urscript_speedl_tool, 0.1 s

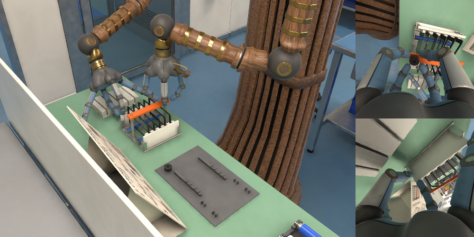R -230 862 1150, 41 76 -51, 48 -65 -59, 20, tips 0 -20 179, 146 0 157, 1 19 179, -146 0 157. L -54 797 1155, 0 100 0, 5 0 -100, 41, tips 0 30 179, 30 0 178, 0 -30 178, -30 0 178. Base. Camera 928, 0 62 79, 100 0 0

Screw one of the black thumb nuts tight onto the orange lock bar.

speedl(in_tool([0.007, 0.008, -0.009, 0.00, 0.00, 0.00]), a=5) # right
rq_move(249) # right
set_thumb([0.000, 0.000, 0.000]) # right
set_index([0.000, 0.000, 0.000]) # right
set_middle([0.000, 0.000, 0.000]) # right
set_ring([0.000, 0.000, 0.000]) # right
speedl(in_tool([-0.008, 0.003, 0.001, 0.00, 0.02, -0.31]), a=5) # left
rq_move(201) # left
set_thumb([0.000, 0.000, 0.000]) # left
set_index([0.000, 0.000, 0.000]) # left
set_middle([0.000, 0.000, 0.000]) # left
set_ring([0.000, 0.000, 0.000]) # left
set_base([0.000, 0.000, 0.00])
